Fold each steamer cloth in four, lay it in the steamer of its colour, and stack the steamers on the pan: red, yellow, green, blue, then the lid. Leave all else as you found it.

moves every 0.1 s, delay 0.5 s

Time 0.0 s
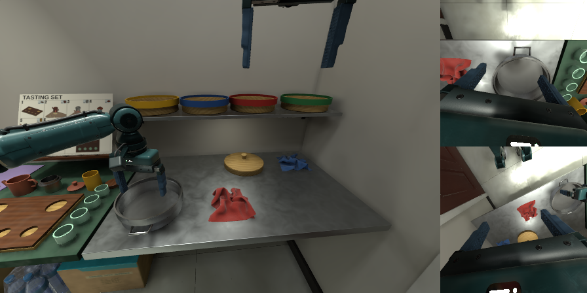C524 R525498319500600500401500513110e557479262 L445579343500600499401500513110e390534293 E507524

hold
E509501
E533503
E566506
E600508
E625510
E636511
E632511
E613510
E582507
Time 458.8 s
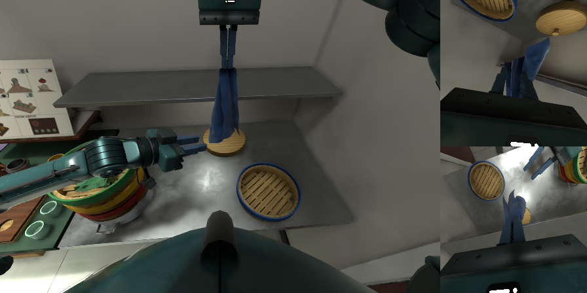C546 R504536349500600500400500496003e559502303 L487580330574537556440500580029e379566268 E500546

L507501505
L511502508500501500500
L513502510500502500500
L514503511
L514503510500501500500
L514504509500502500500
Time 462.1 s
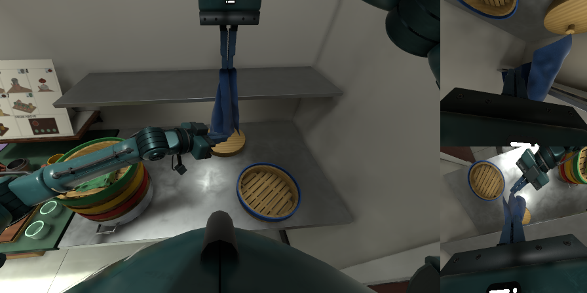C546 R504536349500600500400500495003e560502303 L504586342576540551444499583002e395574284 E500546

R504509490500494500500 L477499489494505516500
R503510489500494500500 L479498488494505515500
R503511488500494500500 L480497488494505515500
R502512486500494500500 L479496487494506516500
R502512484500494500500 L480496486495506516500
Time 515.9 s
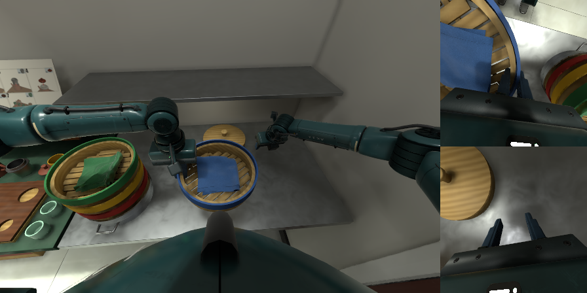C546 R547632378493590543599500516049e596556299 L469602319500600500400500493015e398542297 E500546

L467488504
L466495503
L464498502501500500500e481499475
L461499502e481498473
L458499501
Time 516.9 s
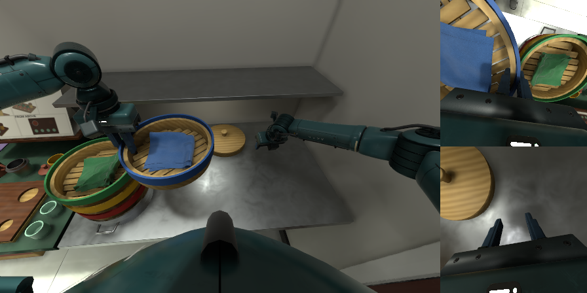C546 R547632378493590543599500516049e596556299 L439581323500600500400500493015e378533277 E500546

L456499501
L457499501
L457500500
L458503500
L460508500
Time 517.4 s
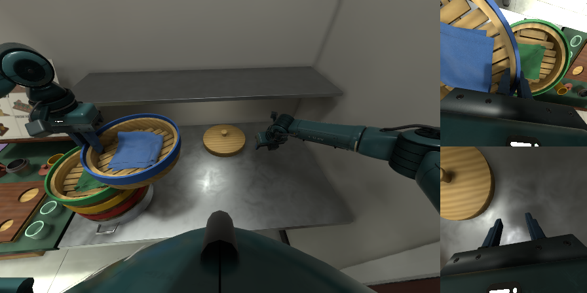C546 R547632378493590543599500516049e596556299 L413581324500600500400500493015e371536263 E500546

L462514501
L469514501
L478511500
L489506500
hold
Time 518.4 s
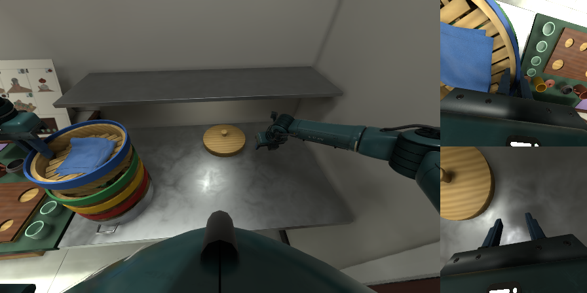C546 R548632378493590543599500516049e596556299 L377588324500600500400500493015e367538250 E500546

L501500496
L501500496
hold
L501499499
hold
hold
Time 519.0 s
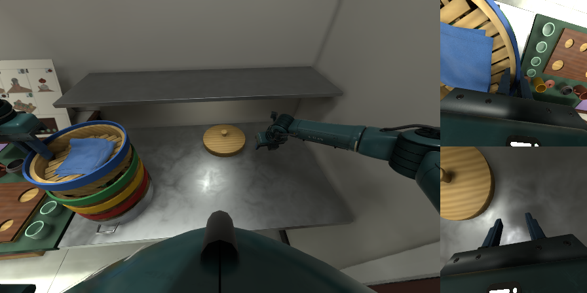C546 R547632378493590543599500516049e596556299 L377588323500600500400500493015e367538249 E500546

L500500500
L500502500
L500504500
L501504500
L501504500
L500503500
L500503500
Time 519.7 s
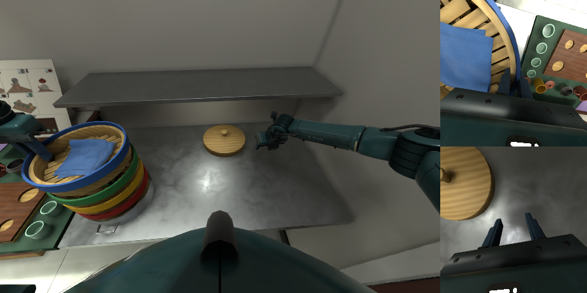C546 R547632378493590543599500516049e596556299 L377588322501600500400501493015e367538248 E500546

L500503500
L501504500
L501504500
L500504500
L500503500
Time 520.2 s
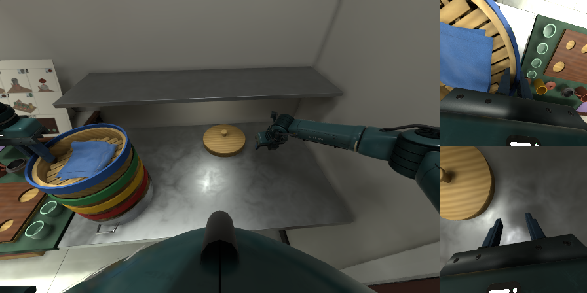C546 R547632378493590543599500516049e596556299 L377590322500600500400500493015e367538248 E500546

L500503500
L501503500
L500503500
L500499500
hold
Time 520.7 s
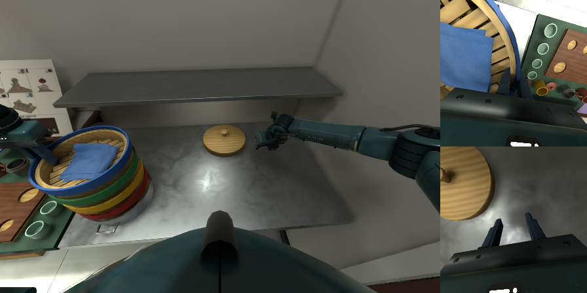C546 R547632378493590543599500516049e596556299 L377593322501600500400500493015e367538248 E500546

hold
hold
hold
hold
L500500500500500500507
L500501500500500501511
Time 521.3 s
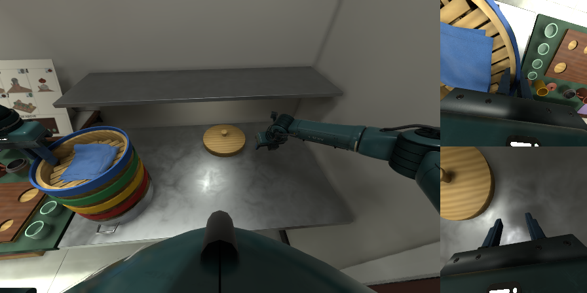C546 R547632378493590543599500516049e596556299 L377593322501600500400501493015e367539248 E500546

hold
L500501500500500501515
hold
hold
hold
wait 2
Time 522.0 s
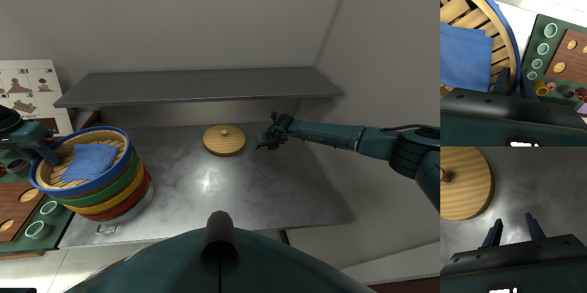C546 R547632378493590543599500516049e596556299 L377593322500600500400500493026e367539248 E500546

R502500500502501500503 L500494500
R504501500503501500505 L500487500
R507502499505502501500 L500478499
R508502500507502501503 L500473498500500499500
R509502500508503501500 L498470496
R509502500508503501500 L495472492
R509501500508503501500 L492476487
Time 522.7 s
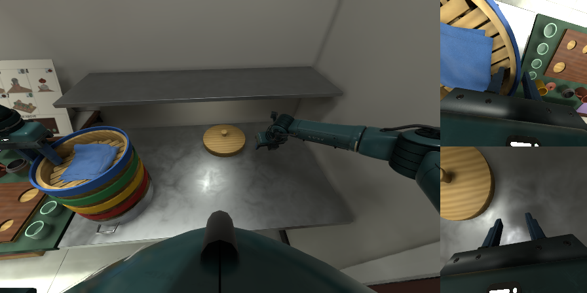C546 R548632378493589544599500516049e596556299 L377593322499600500400499493039e367539248 E500546

R509501499508502501504 L491481482
R507501499506502501500 L492488482
R505501499504502500500 L493493484
R502500500502501500500 L495497491
R501500501501500500500
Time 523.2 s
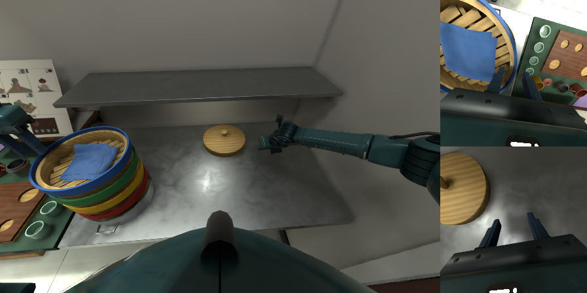C546 R552633378494584555599500511057e601558295 L376579321500600500400500493039e366537247 E500546

R500500501
hold
hold
B502505506
B506513515
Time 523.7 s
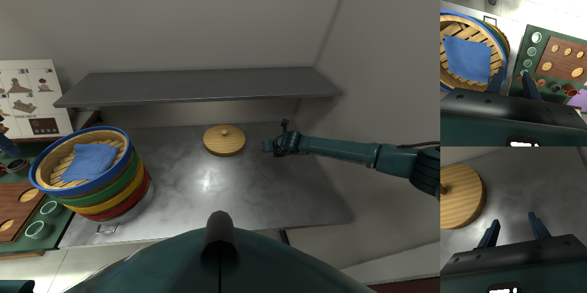C546 R555634377495578562600500508061e604561292 L372573313500600500400500493039e366537240 E500546

B510522526
B512528533
L499501500 B514531537
B514530537
B512526532
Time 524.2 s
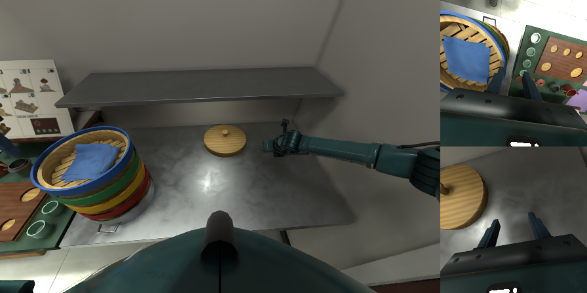C546 R555634378495578563600500508061e604561292 L372573313500600500400500493039e365537241 E500546

B508520524
B505512514
hold
hold
hold
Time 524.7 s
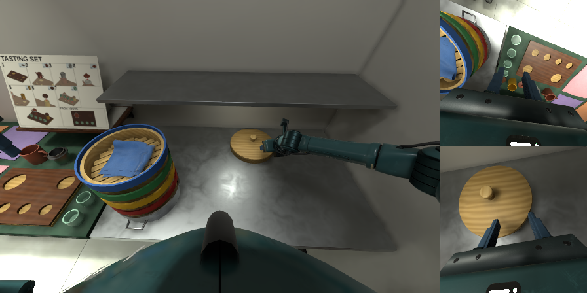C546 R555634378495578563600500508061e607561290 L372573313500600500400500493039e367537241 E500546

hold
hold
hold
hold
R499502508
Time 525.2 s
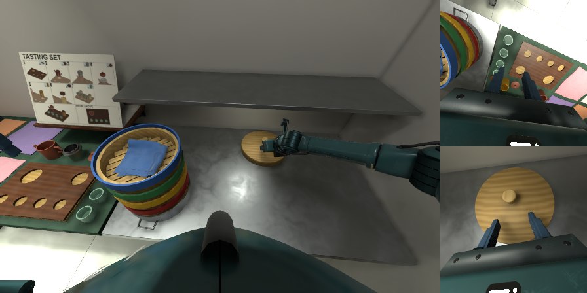C546 R555634378495578563600500508061e604561292 L372573313500600500400500493039e365537240 E500546

R498504517500500500497
R498506522
R498506522500500500496
R498506521
R498505519
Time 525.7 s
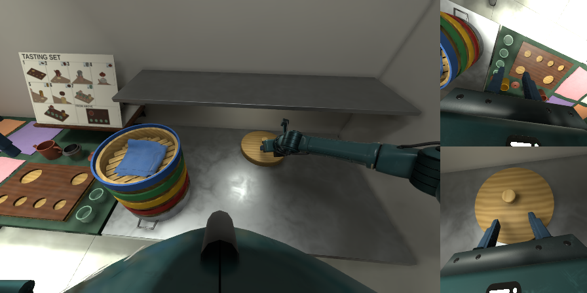C546 R555634378495578563600500508061e604561292 L372573313500600500400500493039e365537240 E500546

R499503512
hold
hold
hold
R500500500
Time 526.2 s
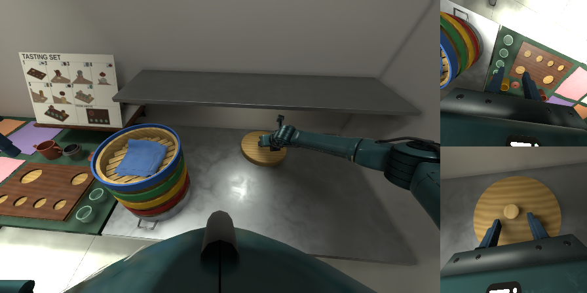C546 R554636388495578562600500508056e596562297 L372573313500600500400500493039e366537240 E500546

hold
R500501502
R500502504
R499503505
R499503505500500500497
R499503505
R500503505
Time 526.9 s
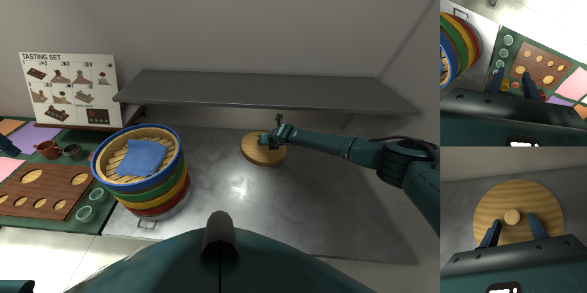C546 R554637391495578563600500508056e593563298 L372573313500600500400500493039e366537240 E500546

R499503506
R499504506
R500506505
R501502498
hold
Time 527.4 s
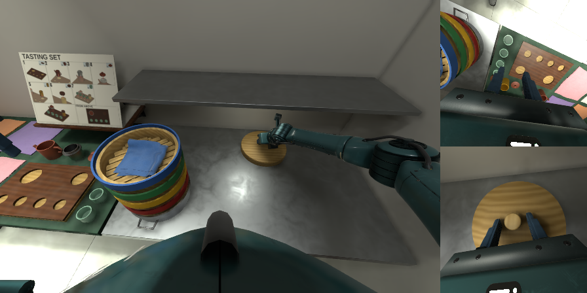C546 R553638393495578563600500508053e591564300 L372573313500600500400500493039e366537240 E500546

hold
hold
hold
hold
R501502499500499499489
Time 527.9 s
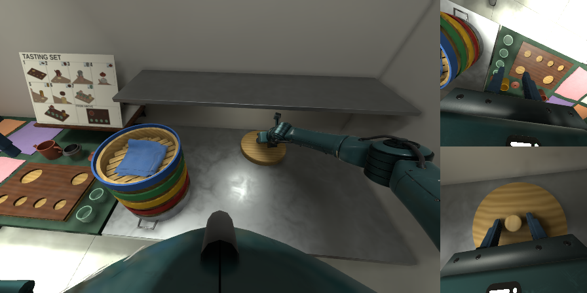C546 R553638395494578563600501508053e589564300 L372573313500600500400500493039e366537240 E500546

R501501500
R501501501499500499500
R502501501
hold
hold
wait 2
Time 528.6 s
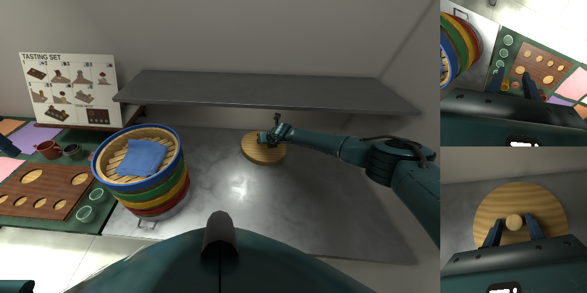C546 R553638395494577563600500509043e589564300 L372573313500600500400500493039e366537241 E500546

R501501500500500500460
R501501500500500500460
R501501500500500500460
hold
hold
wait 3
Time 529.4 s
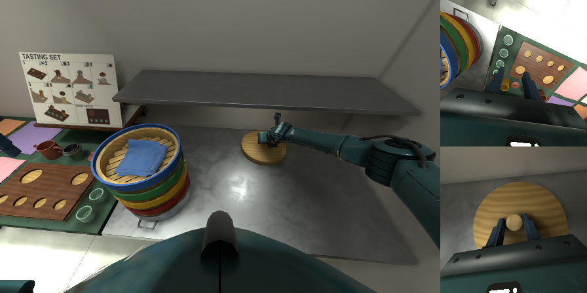C546 R553638395495578563600500508033e589564300 L372573313500600500400500493039e366537241 E500546

R499498495
R499494489
R497491480500499500500
R495491474500498500500
R493493469500498500500
R493494468500497500500
R493495468500497500500
R493496468500497500500e518496487
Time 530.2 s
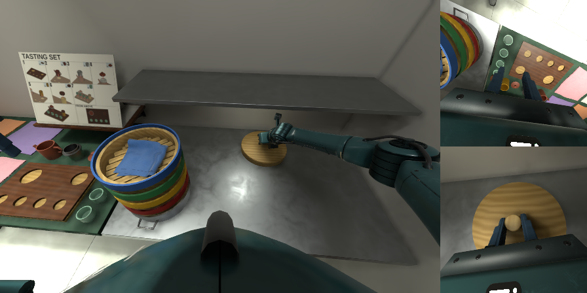C546 R553638392495578562600500509031e592564299 L372573313500600500400500493039e366537240 E500546

R493496469500497501500e516496488
R492495469500496501500e515497488
R492495469500495500500e514498488
R490493470500495500500e512497490
R489491471500495500500
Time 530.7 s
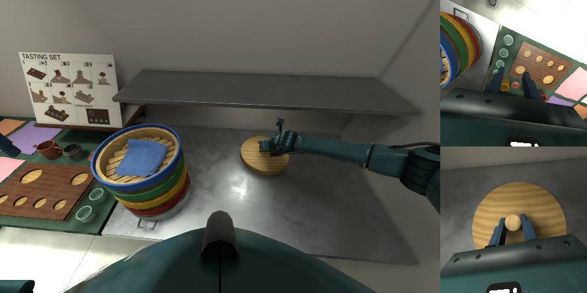C546 R551634379493578562599499512031e603562292 L372573313500600500400500493039e366537240 E500546

R488490472500495500500
R488489472500494500500
R486488472500494500500
R485486473500494500500
R485487475500495500500
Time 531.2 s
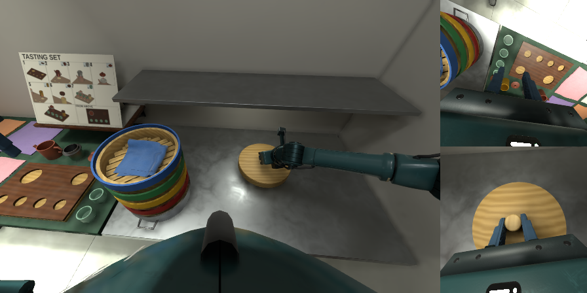C546 R546632361488578562598500520031e610561286 L372573313500600500400500493039e366537240 E500546

R487488480500496500500e503495499
R490491485500497500500
R495495492
hold
hold
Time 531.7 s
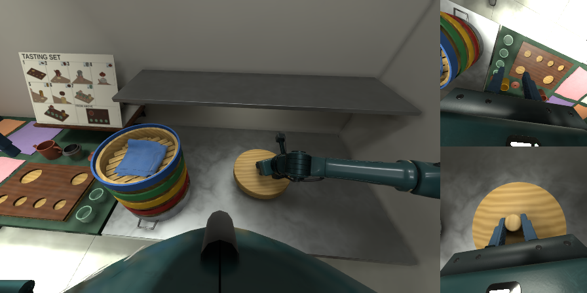C546 R540626346482578560596500530031e615559282 L372573313500600500400500493039e366537240 E500546

hold
R497492496500499500500
R495483492500498500500
R491473488500497500500
R488468485499496500500
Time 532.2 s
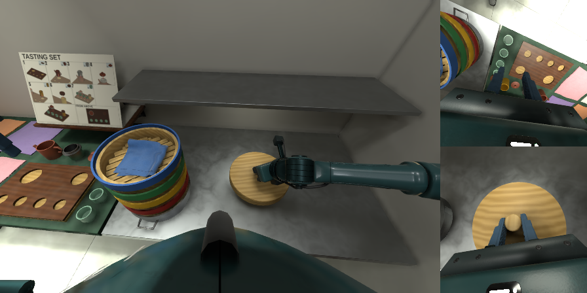C546 R536622339479578559594499534031e615558282 L372573313500600500400500493039e366537240 E500546

R486465485500495501500e501483504
R485465486500495501500
R484465487500496500500
R483466489500496500500
R482466491500496500500
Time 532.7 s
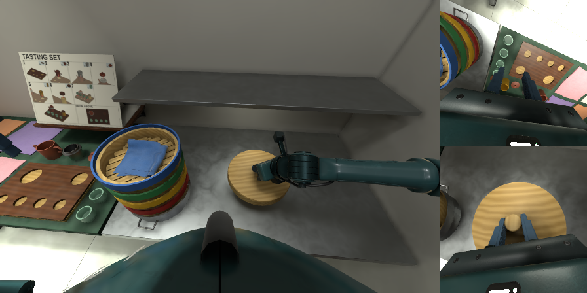C546 R533614336477578558593500537031e616556282 L372573313500600500400500493039e366537240 E500546

R482466493500495501500
R481465495500495501500e488482513
R481465496500496500500e486479515
R479463498500497500500
R478460499500497500500
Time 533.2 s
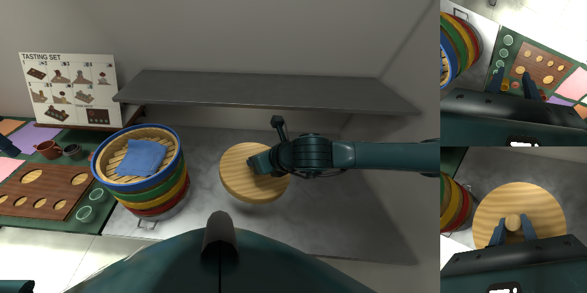C546 R525596329472578556590500544031e615549285 L372573313500600500400500493039e366537240 E500546

R477460500500496500500
R476463500500496500500
R473468500501496501500
R472474501501496501500e475481513
R470484501500496500500
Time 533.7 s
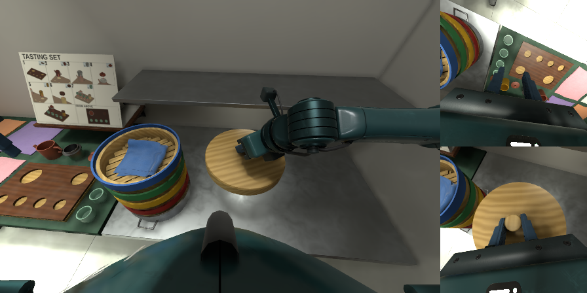C546 R515578327468578554586500551031e609539292 L372573313500600500400500493039e366537240 E500546

R469492502500496500500
R466497502500496501500
R463498503500496501500
R460499502500496500500
R459499503501496500500
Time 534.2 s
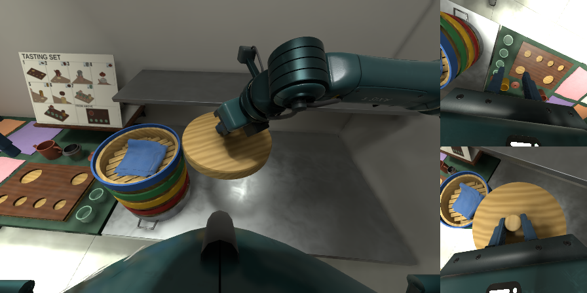C546 R502561327464578552582500557031e597529300 L372573313500600500400500493039e366537240 E500546

R458499503501496500500
R458499503500496500500
R459499502500496500500
R459499502500496501500
R461502503501496501500
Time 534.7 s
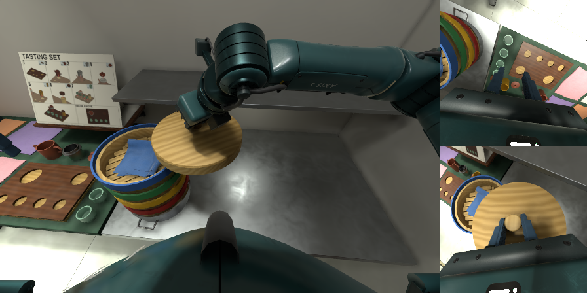C546 R483560328461578548578500562031e581527307 L372573313500600500400500493039e366537240 E500546

R461504503501496501500
R461507502500496500500
R462508502500496500500
R469508502500497500500
R478506501500497501500
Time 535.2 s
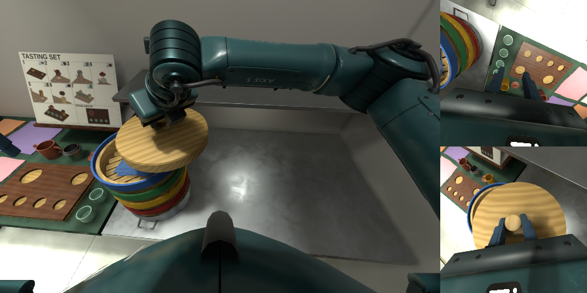C546 R461560329457578546573501568031e561526311 L372573313500600500400500493039e366537241 E500546

R489503500
R497500500
hold
hold
R500501500
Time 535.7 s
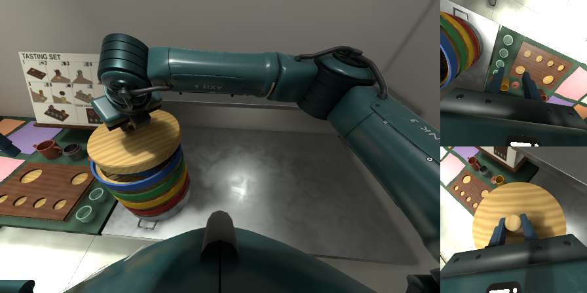C546 R443564330455578543569500572031e544529310 L372573313500600500400500493039e366537240 E500546

R500503499e500498500
R499506499
R499507498501500499500
R498508498
R498507498
R499506498
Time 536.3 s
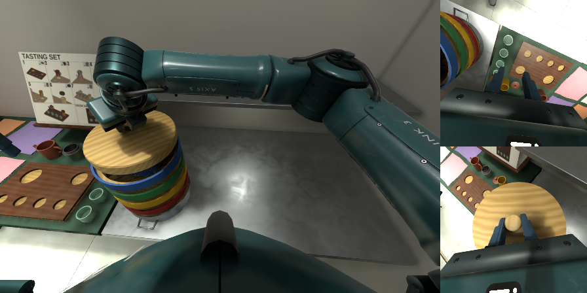C546 R441564330453578542568501573031e541529310 L372573313500600500400500493039e366537240 E500546

R499504499
R499502499
hold
hold
hold
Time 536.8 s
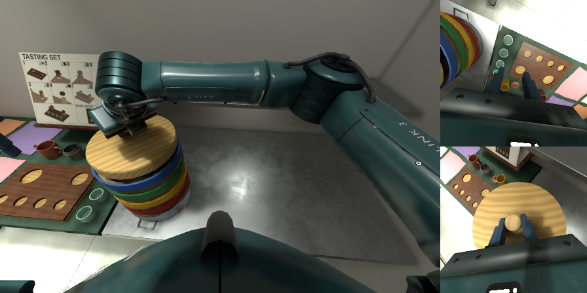C546 R440568330454578543568499573031e541530310 L372573313500600500400500493039e366537240 E500546

R501500500
R501502500
R500504500
R500504500
R500504500500501500500
R500504500
R500504500
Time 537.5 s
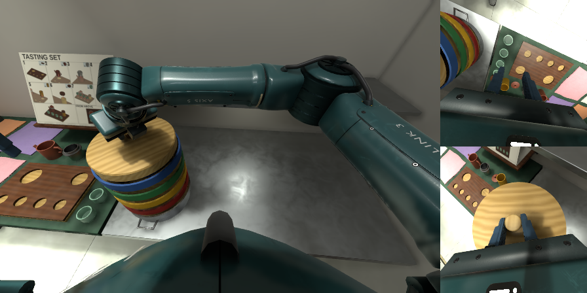C546 R440570329454578543568500573031e540531310 L372573313500600500400500493039e366537240 E500546

R500503500
R500504500
R500504500
R500504499
R500504499
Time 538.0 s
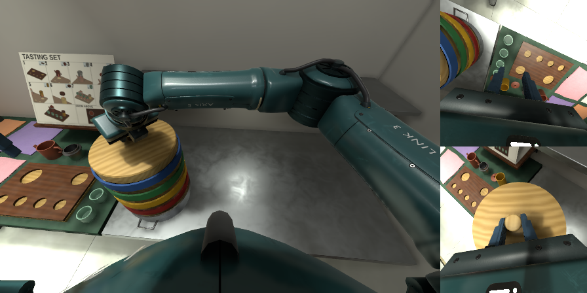C546 R440572329455578543569500573031e540532310 L372573313500600500400500493039e366537240 E500546

hold
R500500500
hold
hold
hold
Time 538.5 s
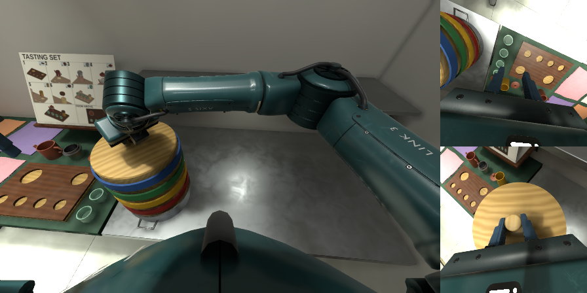C546 R440574329455578544569499573031e540533310 L372573313500600500400500493039e366537240 E500546

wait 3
R501501499
R501502499
R500503500
R500504500
hold
hold
R500502500
R500501500499500500525
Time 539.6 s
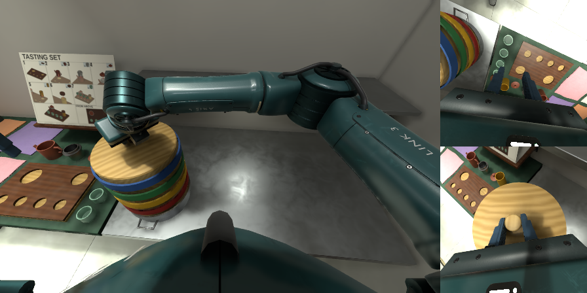C546 R440574329454578544569499573031e540533310 L372573313500600500400500493039e366537240 E500546

R500500500
hold
hold
hold
hold
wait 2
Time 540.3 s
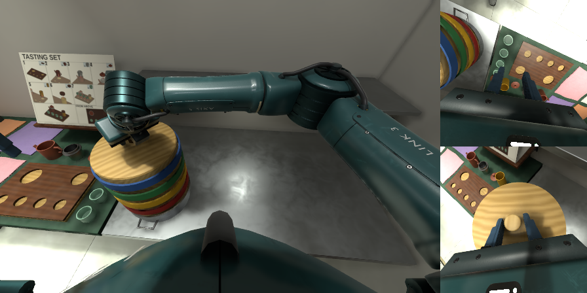C546 R440574329454578543569500573045e540533310 L372573313500600500400500493039e366537240 E500546

R502492498500500500505
R504484496500500500517
R509478493500501500500
R515476491500502500517
R524476489500504500500
R531480489500505500513
R535487490500506500500
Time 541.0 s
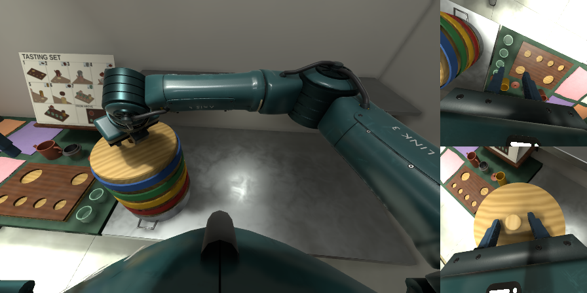C546 R440572329454578543569500573063e541533310 L372573313500600500400500493039e366537240 E500546

R536492493500506500506
R537496497500506500500
R537499500500506500505
R538501503500506499500
R538501504499506499505
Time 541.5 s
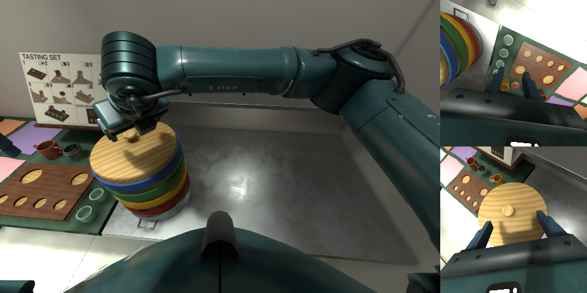C546 R451561324457578546573500569095e548526311 L372573313500600500400500493039e366537240 E500546

R538501504499506500500
R539501504500507500500
R538501504500507500500e531498492
R538501503500506499500
R537503503500506500500
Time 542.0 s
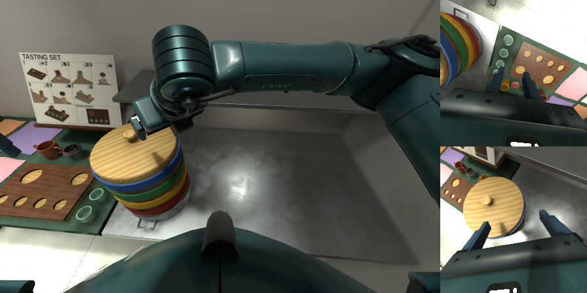C546 R471559323462577551580500560108e564525311 L372573313500600500400500493039e365537240 E500546

R537505503500506500500
R537506504500506500500
R536506503500505499500
R530506503500504499500
R521505502499503500500
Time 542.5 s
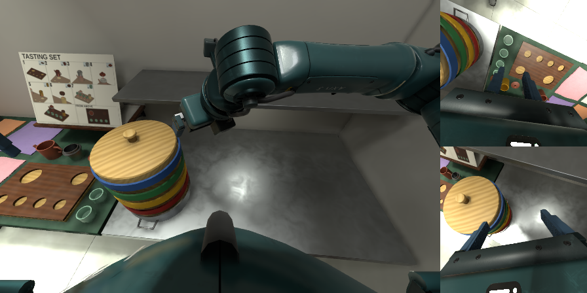C546 R491559325468578554586500551109e581525307 L372573313500600500400500493039e366537240 E500546

R511503501499502500500
hold
hold
hold
L500500500500500500540
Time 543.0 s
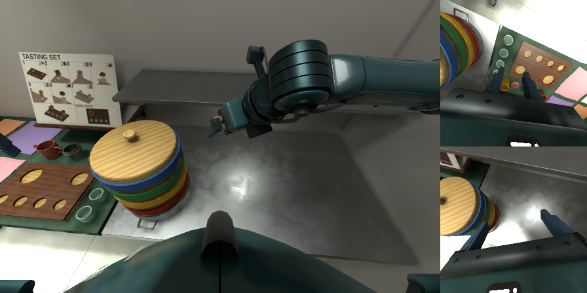C546 R507562327473577557590500544109e597529301 L372573313500600500400500493039e365537241 E500546

L500500500500500500540
L500500500500500500540
L500500500500500500540
L500500500500500500540
L500500500500500500540
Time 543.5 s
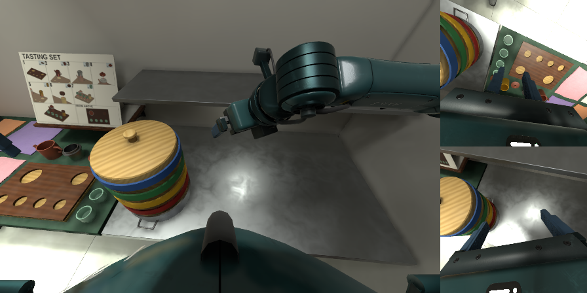C546 R510563327474578557591500542109e599529299 L372573313500600500400500493039e366537240 E500546

hold
hold
hold
hold
hold
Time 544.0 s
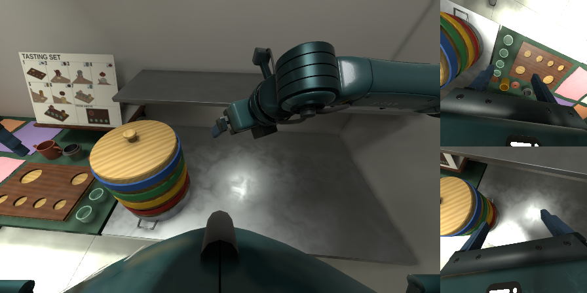C546 R510563327474578557591500542109e599529299 L372573313500600500400500493083e366537240 E500546

hold
hold
hold
hold
hold
